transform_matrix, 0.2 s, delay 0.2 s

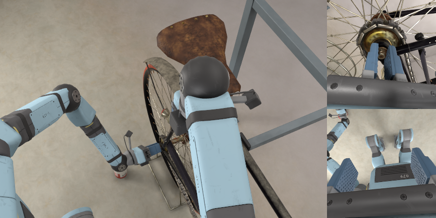R 511 23 1146, 0 0 -100, 0 -100 0, 94. L 611 401 372, 100 0 0, 0 -65 76, 15. Camera 299 -262 1751, 25 50 -83, 91 -42 3
right matrix: 1.000 0.000 0.000 0.511 0.000 -1.000 0.000 0.023 0.000 0.000 -1.000 1.146; gripper: 0.094
left matrix: -0.003 0.002 1.000 0.611 0.763 -0.646 0.003 0.401 0.646 0.763 0.000 0.372; gripper: 0.015

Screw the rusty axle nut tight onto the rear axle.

left matrix: -0.003 0.002 1.000 0.610 0.763 -0.646 0.003 0.400 0.646 0.763 0.000 0.372; gripper: 0.026
